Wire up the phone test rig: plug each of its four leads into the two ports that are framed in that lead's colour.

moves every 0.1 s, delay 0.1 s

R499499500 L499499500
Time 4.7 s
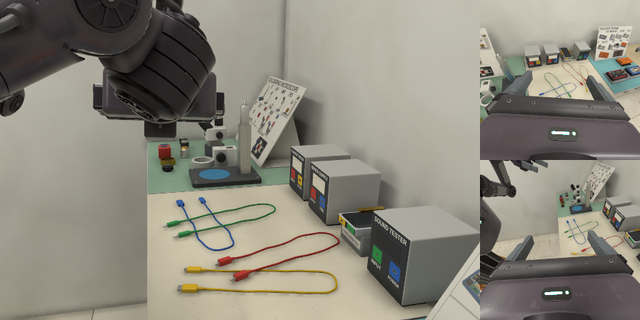C518 R475526380479534592598507520110e425528281 L436512484590541487488497401110e337541518

B501502496
L498500500 B505508486
B510515472
B514522459
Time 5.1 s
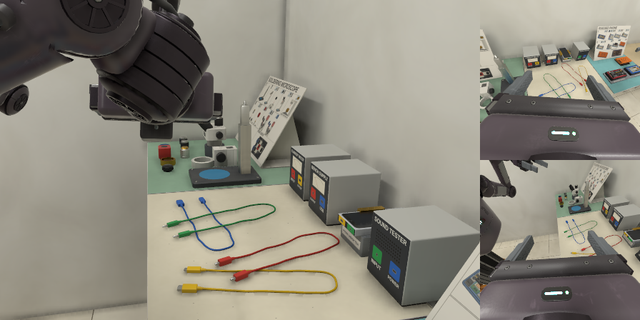C518 R475526378481533592598507517110e423528281 L439512484590541485485497401110e340541520

B518528447
B522533439
B525535433
R499500500 B526537429
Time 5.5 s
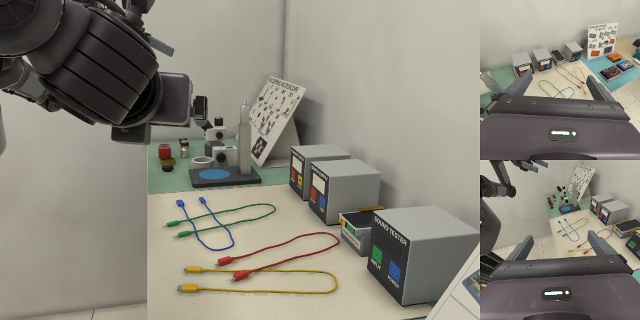C518 R473526374500534594600507498110e402528289 L459512485585541467466497406110e371541540

B526537428
B525536430
B523533435
B520530443
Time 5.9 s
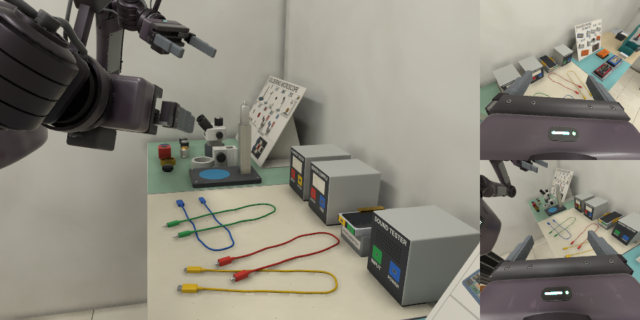C518 R471526369520534592597507476110e383528301 L481512480576541450446496416110e406541553

B516525453
B512518465
B508511478
B503505491
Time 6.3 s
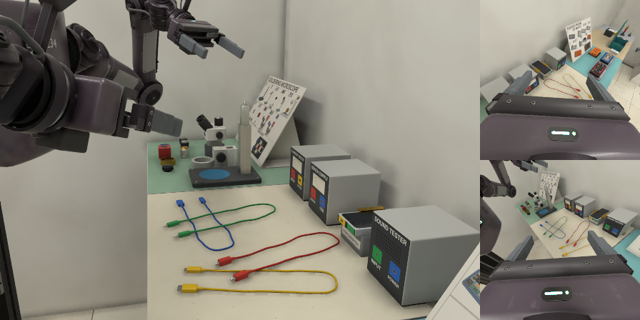C518 R469526367530534589594507466110e375528308 L491512477570541442437496422110e423541557

hold
hold
hold
hold
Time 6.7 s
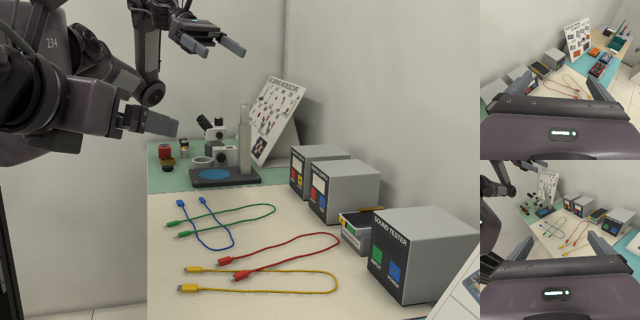C518 R468526366531534589593507465110e373528309 L491512475570541441437497423110e426541557

hold
hold
hold
hold
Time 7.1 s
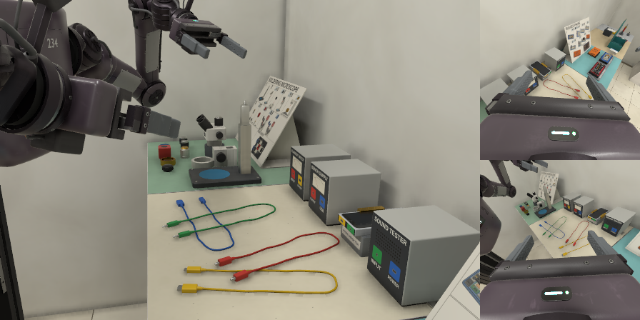C518 R469526367531534589593507465110e373528309 L492512476570541441437497423110e426541557

L500505497500501500460
L502512492501502501460
L501522485503506503460e496498502
L500529480506512505500e490485511
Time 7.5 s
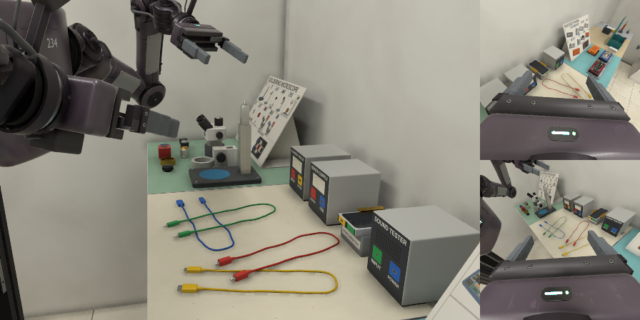C518 R469526367531534589593507465110e373528309 L492516473567543440435497424103e426542557

L500531478508518506460e492470515
L501530480509521507460e507472508
L502529482509522506461e523485496
L502528481509523505500e533494487
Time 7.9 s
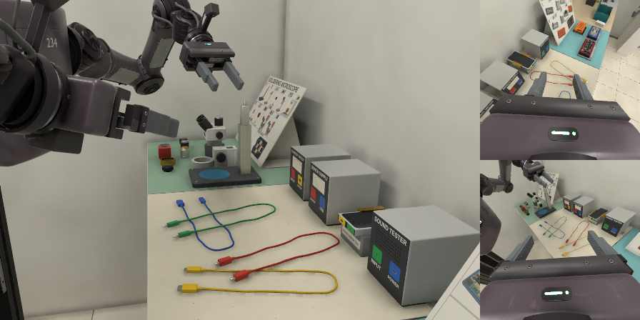C518 R469526367531534589593507465110e373528309 L493530464544557431417497445046e425532561

L501529480511524505500e539496481
L500531480512524504500e541493477
L500532480512524502500e539491475
L500531481512524501500e538489472
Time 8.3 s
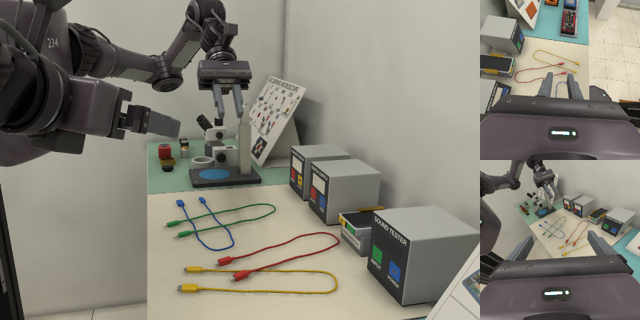C518 R469526367531534589593507465110e373528310 L495545453511572431402498482028e445528551

L499531481513524500500e537483470
L499532481513523499500e533478470
L500532482512523498500e531474468
L500532483512524497500e528476464
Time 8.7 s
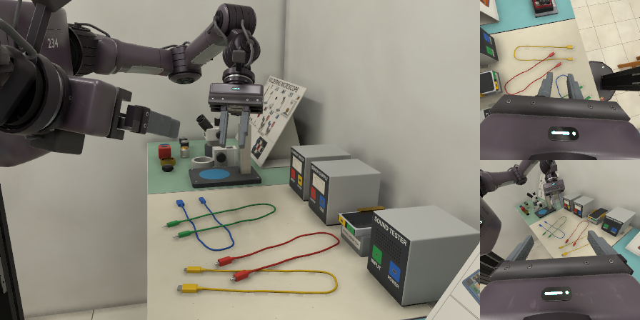C518 R469526367531534589593507465110e373528310 L495558446490582444401498514028e457522541

L499533483511524496500e525480461
L498534483509524495500e522480462
L499535483506525496500e518480462
Re501498499 L499536484502525497500e514481461
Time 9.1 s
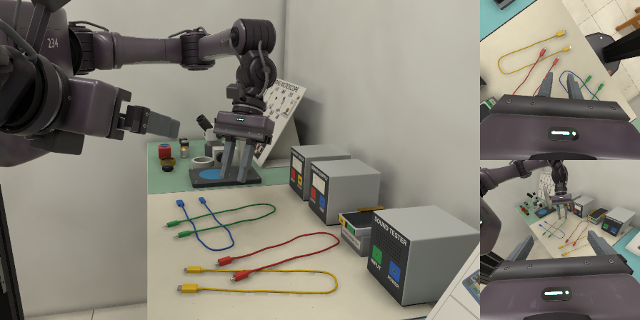C518 R469526366531534589593507465110e373528310 L496573437478591464413499550028e468512525

L498537485500525498500e511482461
L497537486499524499500e509484458
L496537489500519499500e507494463
L496532492500513499500e505504472
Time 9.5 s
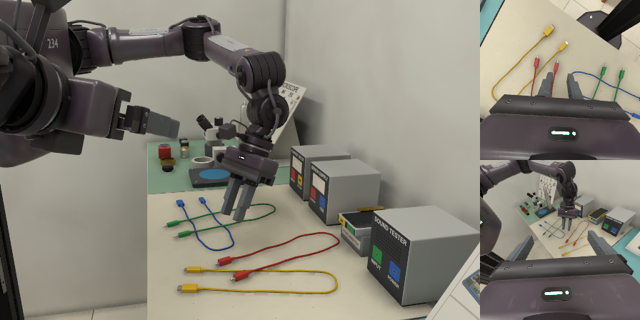C518 R469526366531534589593507465110e373528310 L495589430468591475438500578028e474504508

L496525495500507500500
L496517498
L497509500
hold
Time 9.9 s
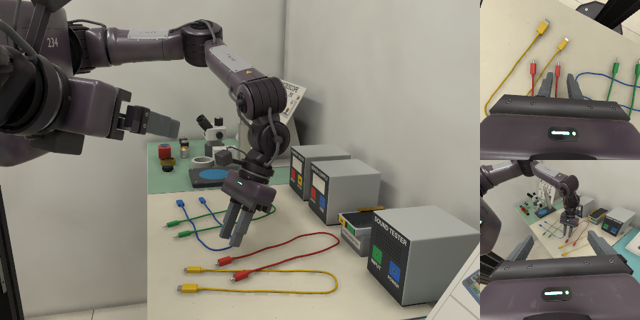C518 R469526367531534589593507465110e373528310 L494600428466591478445499584028e475507499

hold
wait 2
L499499502
L498498502
hold
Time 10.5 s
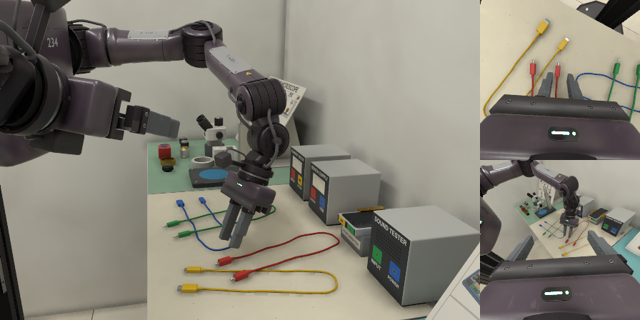C518 R469526366531534589593507465110e373528310 L494600428466591478445499583028e475507500

hold
hold
L498502499
L496506497
L496512496499501500500
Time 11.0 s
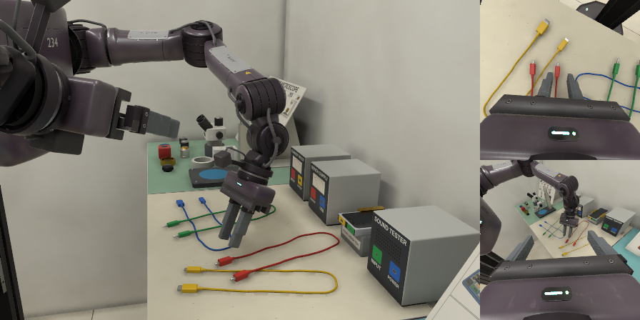C518 R469526366531534589593507465110e373528310 L494600428466591478445500583028e475507500

L496516495
L497516497
L498513499
L499509500
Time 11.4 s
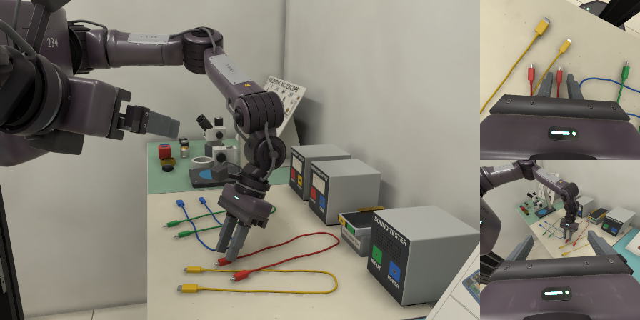C518 R469526366531534589593507465110e373528310 L492606425465591478446500584028e476511497

L498506501
hold
L499502501500500499472
hold
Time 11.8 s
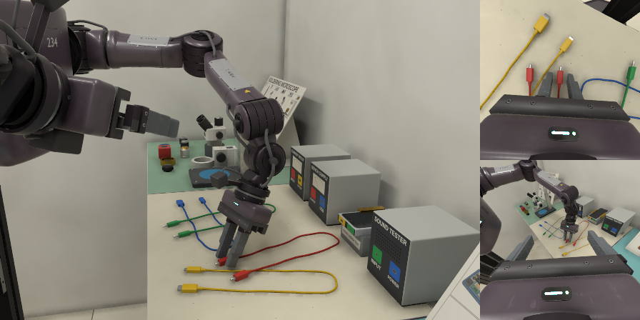C518 R469526367531534589593507465110e373528310 L493609425466591477445500584028e476513496

hold
L499502500499500500500
hold
hold
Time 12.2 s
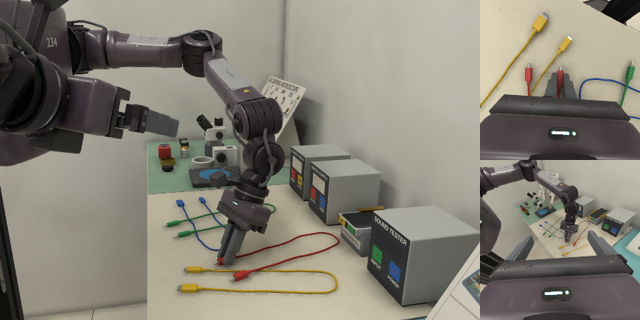C518 R469526367531534589593507465110e373528310 L492609426466591478445500584011e476513497

hold
hold
L499493502
L499483506
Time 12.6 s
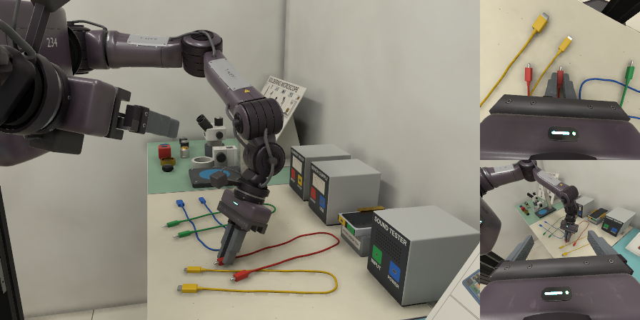C518 R469526367531534589593507465110e373528310 L492608426466591478445500584011e476513497

L499473517500494500500
L499469527500486500500
L500474532500479500500
L501482532500474501500
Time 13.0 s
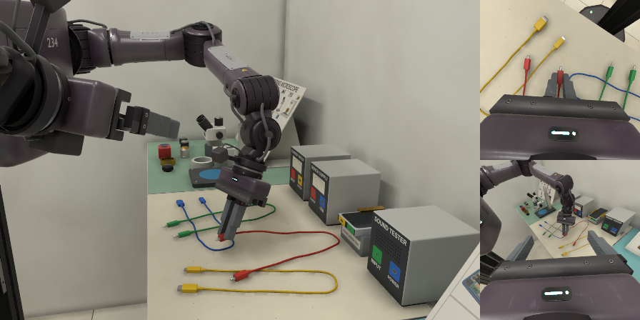C518 R469526366531534589593507465110e373528310 L492597433470591473434501575011e474508509

L501488530500472501500
L501491529500471500500
L501492529500471500500
L501494530500472500500
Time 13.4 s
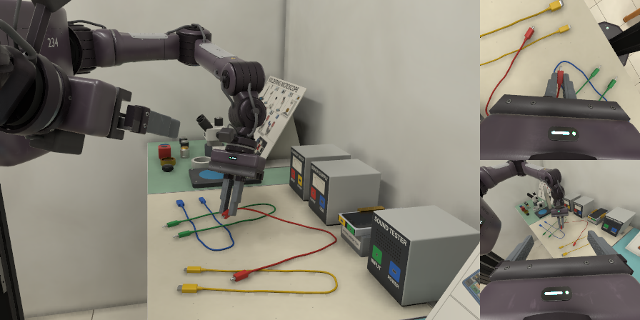C518 R469526366531534589593507465110e373528310 L493592448486591462406500535011e463509536

L502495531500472500500
L502496531500471500500
L502497531500471500500
L503498531500471500500
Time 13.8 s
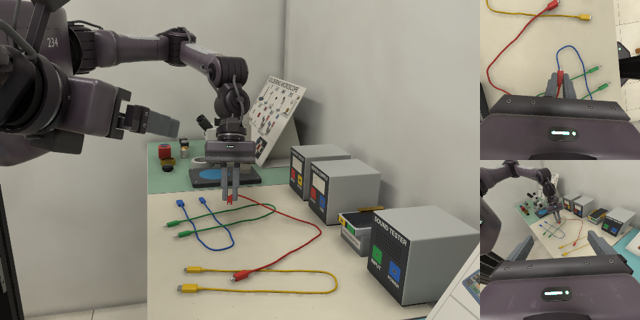C518 R469526367531534589593507465110e373528310 L494590460502591460400500496011e453511547

L503498531500471500500
L503499531500471500500
L504499530500472500500
L504500530500472499500
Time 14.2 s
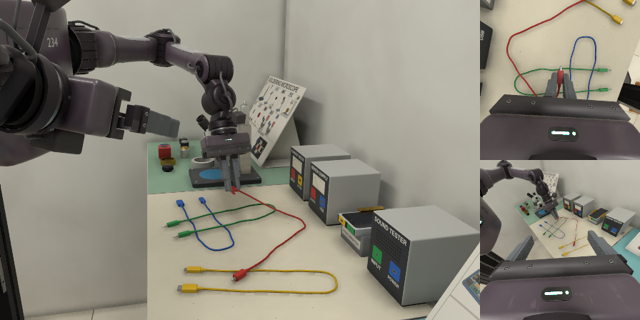C518 R469526367531534589593507465110e373528310 L495590474519591464412500453011e440512557

L504501530500471499500
L505501530500471500500
L505501530500471500500
L506502530500471500500
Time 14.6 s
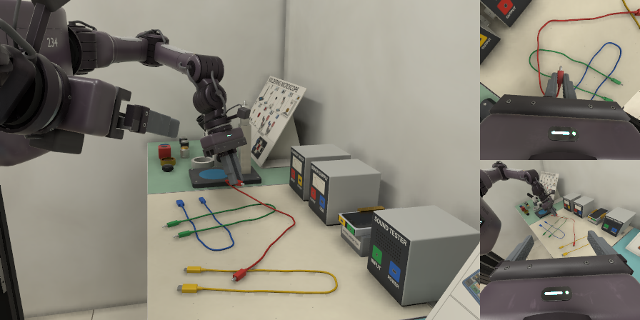C518 R469526367531534589593507465110e373528310 L497590487533591476440500420011e431512562

L506503530500471500500
L507503530501471500500
L508503529501471500500e506498498
L510504528500472500500e508498497
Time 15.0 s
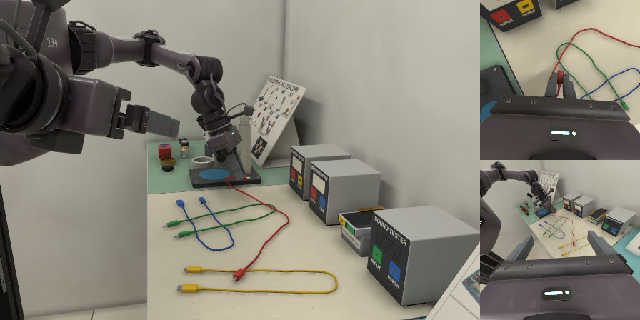C518 R469526367531534589593507465110e373528310 L500592501540591493481501402011e428513563

L513505531500473500500e509498497
L516507533500476500500e508501496
L519508529500485500500e507501497
L520508523500493500500
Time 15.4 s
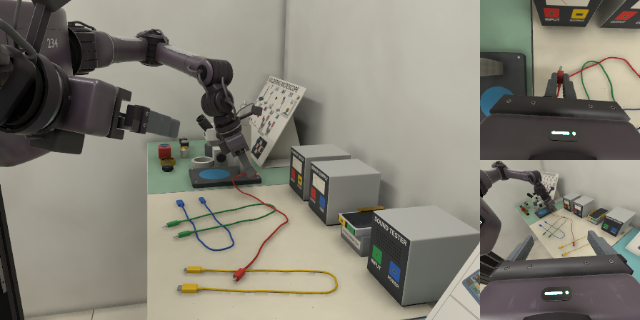C518 R469526367531534589593507465110e373528309 L507594514540591508519500402011e430512562

L517506515
L511504508
L505501502
hold
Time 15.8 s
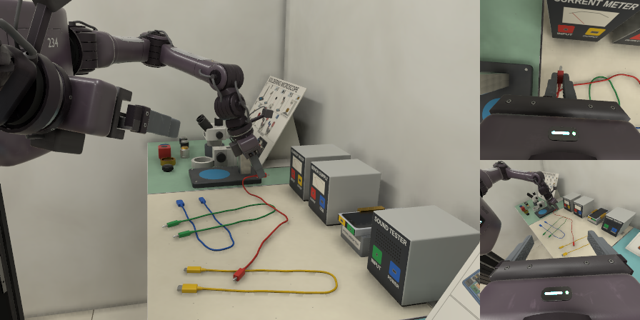C518 R469526367531534589593507465110e373528310 L514597520539591510523500403011e433513561

L499499500
hold
L499499501500499500500
L500500501
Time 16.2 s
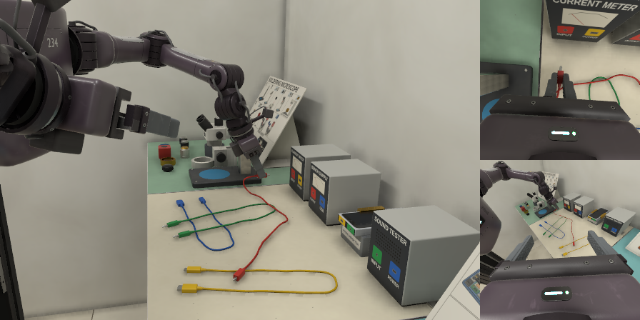C518 R469526367531534589593507465110e373528310 L513597520540591510523500403011e433513561

L504500501
L508499501500501500500
L514499502
L519499503
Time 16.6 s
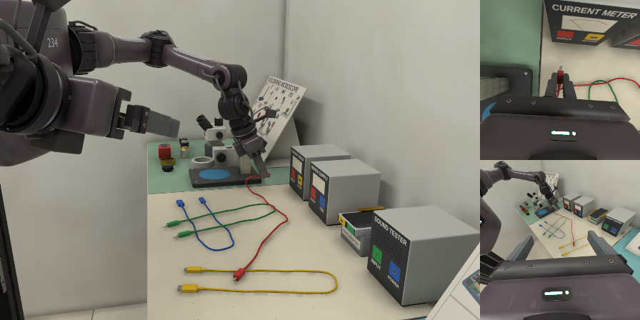C518 R469526367531534589593507465110e373528310 L517597521539591510523500403011e435513560

L519499504
L517499503
L515499502
L513499502499500499500
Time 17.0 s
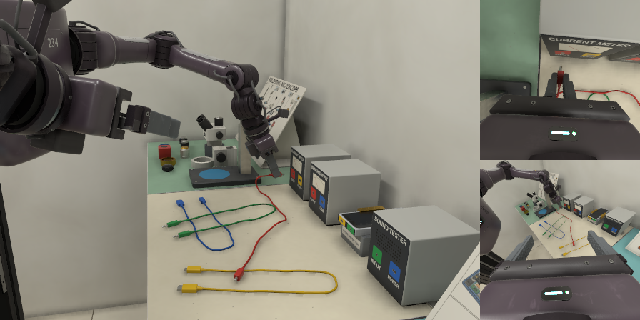C518 R469526367531534589593507465110e373528310 L525597522539591510523500403011e439513558

L510499502
L508499502
L507499503
L505499502
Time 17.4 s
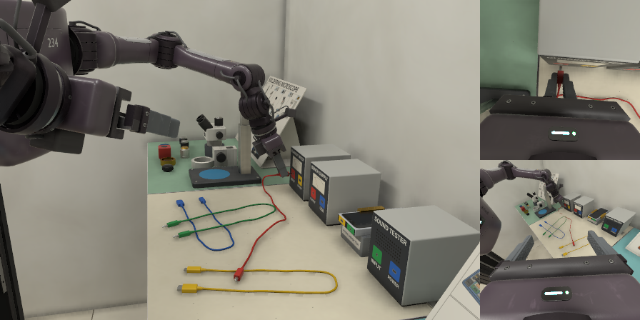C518 R469526367531534589593507465110e373528310 L530597523540591509523499403011e441513556

L505499501
L506499502
L508499502
L509499503
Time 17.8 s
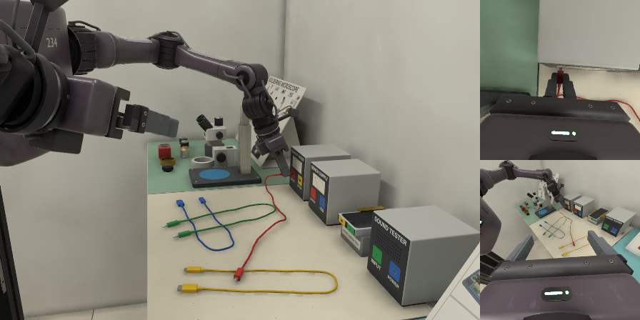C518 R468526367531534589593507465110e373528310 L531597523539592508522500403011e443513555

L511499503
L512499504
L511499503
hold
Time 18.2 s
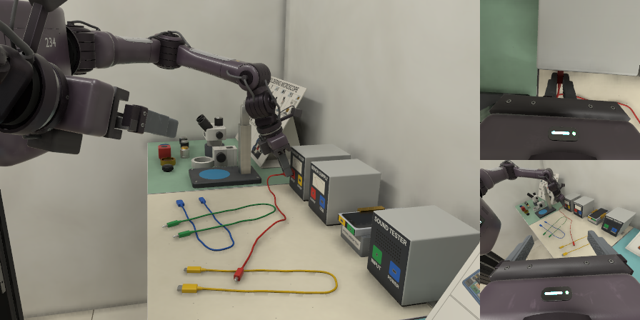C518 R468526366531534589593507465110e373527309 L532597524538592509522500403011e445514554

hold
hold
L504499502
L501499501
L499499501
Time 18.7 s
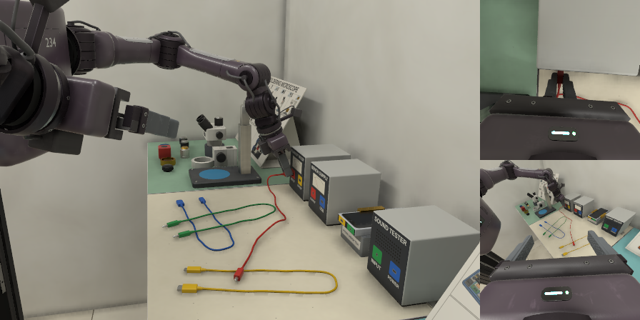C518 R469526366531534589593507465110e374527309 L532597524538592509522500403011e445514554

L498499500
L498499500
hold
hold
hold
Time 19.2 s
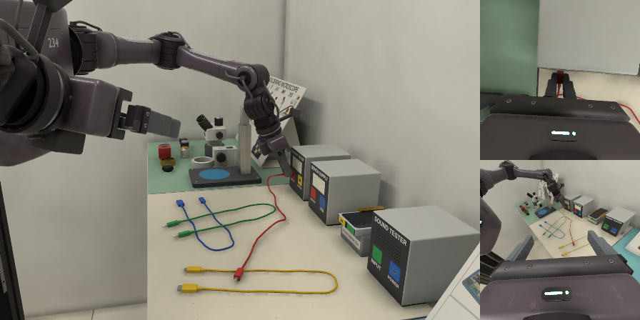C518 R469526367531534589593507465110e373528310 L532597524540591509523500403011e443514555

L498499500500500500513
hold
hold
hold
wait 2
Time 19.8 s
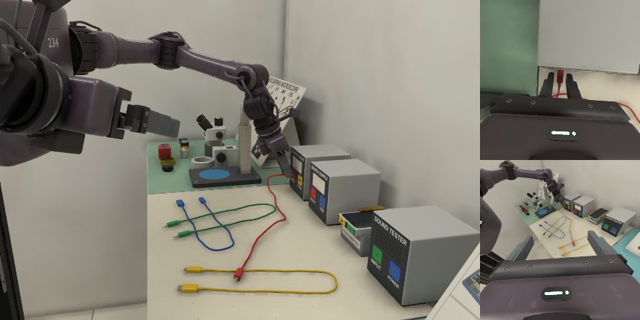C518 R469526367531534589593507465110e373528310 L532597523540591509523500403024e443514555

L498498500
L496493499
L491487497
L481479489500503500500
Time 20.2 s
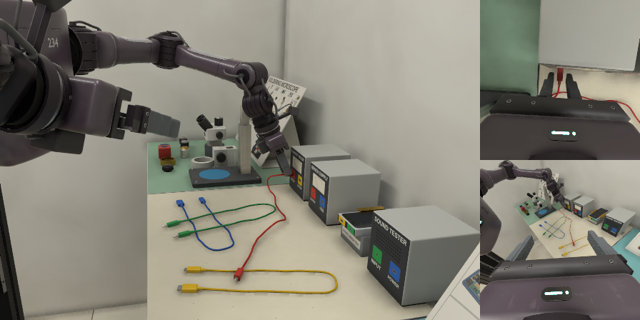C518 R469526367531534589593507465110e373528310 L530594523540591509523500403024e442513556

L473473481500508500500
L472476478500517500500
L474483478500525500503
L477489479500529500500
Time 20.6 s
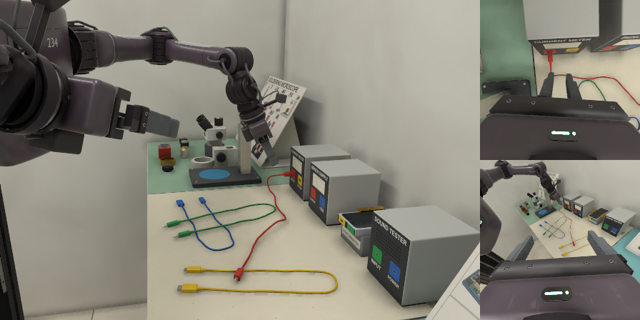C518 R469526367531534589593507465110e373528310 L520585515541591501504500400024e436511559

L479492479500529500500
L480493479499529500500
L480494479499529500500
L480496479500529501500
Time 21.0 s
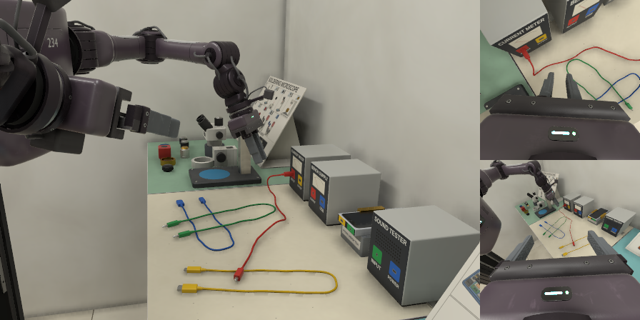C518 R469526367531534589593507465110e373528310 L511582505538591483460500408024e429511563

L480497479500529501500
L480497479500529500500
L480498478500529500500e504497499
L480499478499529500500e507496497
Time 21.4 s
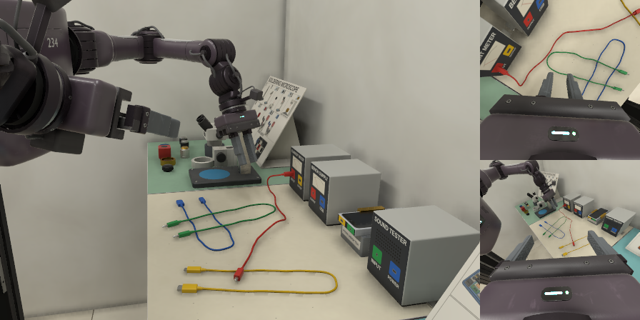C518 R469526367531534589593507465110e373528310 L502581494524591468421500439027e428510563

L481499478499528499500e508496496
L481501478498528499500e510499496
L481502478498529499500
L481503478498529500500
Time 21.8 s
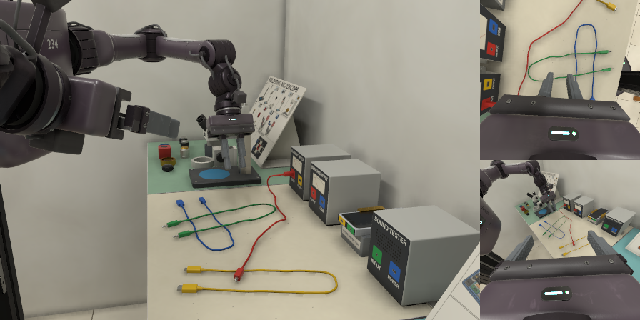C518 R469526367531534589593507465110e373528309 L495581485511590459404500474027e430509562

L482503478497529500500
L482504478497528500500
L481505478498528501500
L481506479498529501500
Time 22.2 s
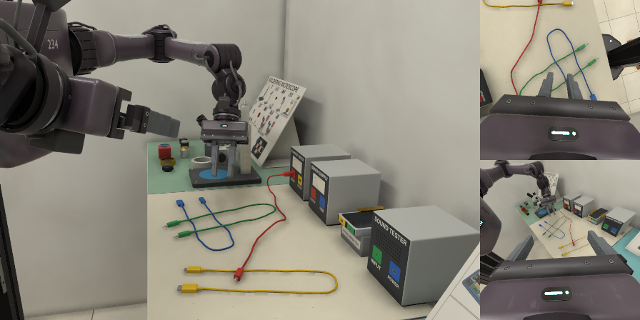C518 R469526367531534589593507465110e373528309 L486583473489589455403499523027e441509556

L482507479498529501500
L483509479498528501500
L482511479498528501500
L482513480498528501500e529497468
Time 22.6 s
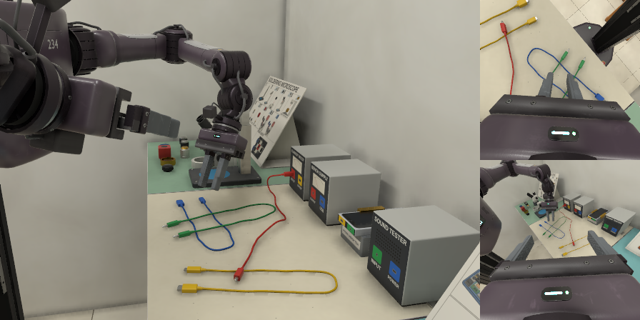C518 R469526367531534589593507465110e373528309 L480587465471587460419499558027e450509549

L482514481498527502500e529490465
L484518482498523502500e526493466
L486522485499517501500
L489519491499509501500
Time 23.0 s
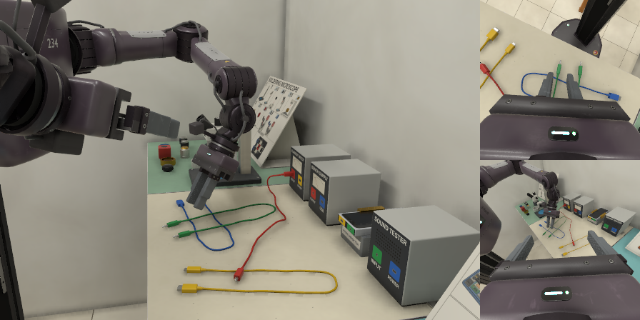C518 R469526366531534589593507465110e373528310 L473594456455585472447500585027e463507535

L493514497499504500500
L497507500
L499502500
hold
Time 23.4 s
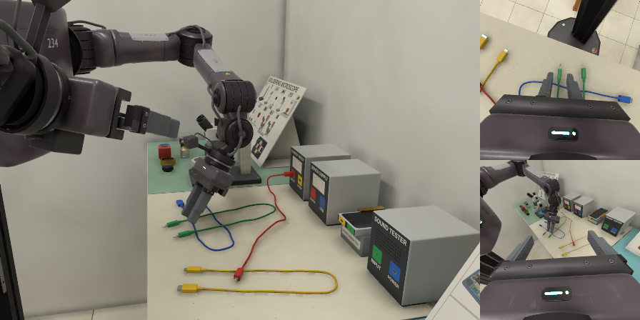C518 R469526367531534589593507465110e373528310 L470600454453585474452500588027e466509530

hold
L496504500
L493509499
L493515499500501500500
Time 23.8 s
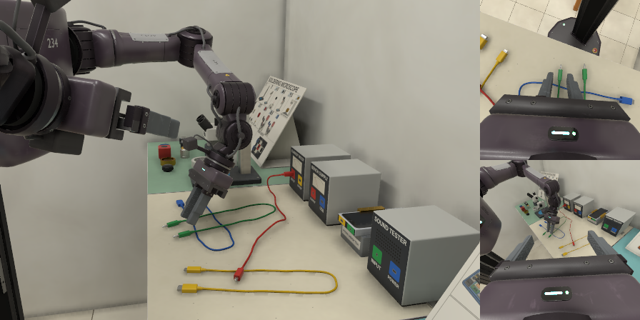C518 R469526366531534589593507465110e373528310 L470601454453585474452500588027e466510530

L495518499e505504492
L498515499e505500492
L499509500
L499504501
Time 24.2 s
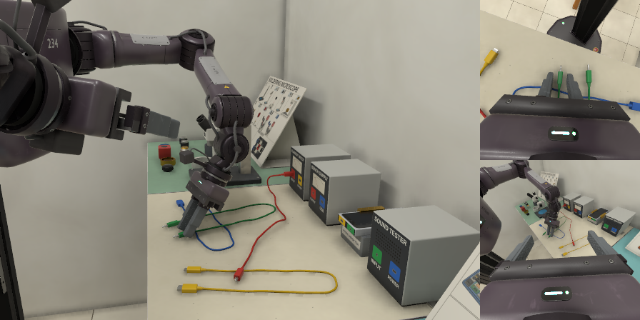C518 R469526366531534589593507465110e373528310 L468608453453585475453500588027e467512528

hold
L499501502500500499473
hold
L499501502500500500500
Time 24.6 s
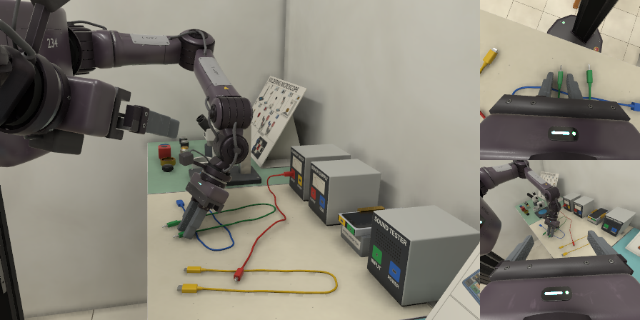C518 R469526366531534589593507465110e373528310 L468608453454585475453500588027e467512527

hold
hold
L500501500
hold
